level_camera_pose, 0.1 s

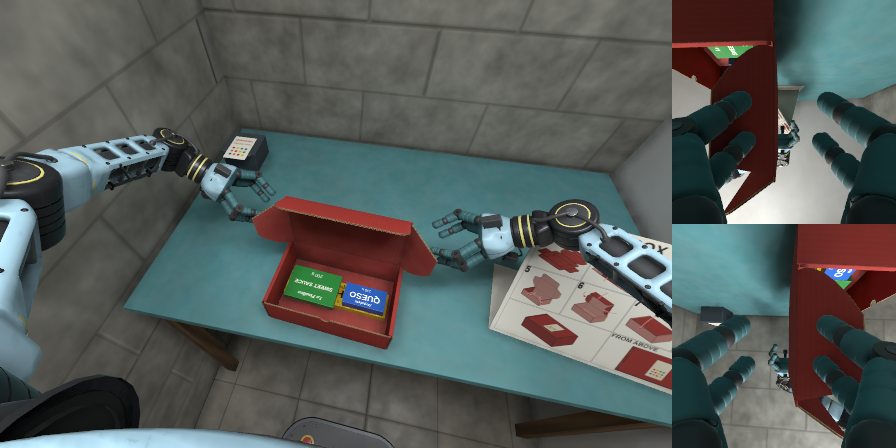R 221 516 353, -79 57 24, -26 5 -96, 49, tips 19 -33 131, 19 32 131, -19 32 131, -19 -33 131. L -173 516 457, 80 57 -18, 25 -5 97, 48, tips 19 32 131, 19 -32 131, -19 -32 131, -19 32 131. Base. Head 13 52. Camera 1511, 0 79 61, 100 0 0
R555629338421557524474505404049t500500500i500500500m500500500r500500500 L457629364580557482525495597048t500500500i500500500m500500500r500500500 B500500500 E500500

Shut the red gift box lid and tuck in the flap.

R552629336421557524474505404049t500499500 L459629361580557481526495596049i500500499r500501500
